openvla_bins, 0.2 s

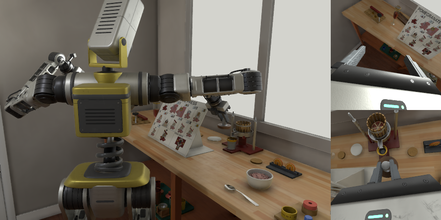R 305 48 1357, 47 69 55, 64 17 -75, 21. L -439 -147 1436, 42 49 77, 84 12 -53, 110. Base. Camera 551, 0 -98 -22

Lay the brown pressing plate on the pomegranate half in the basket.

150 106 140 129 118 126 26 128 128 128 128 128 128 255 128 128 128
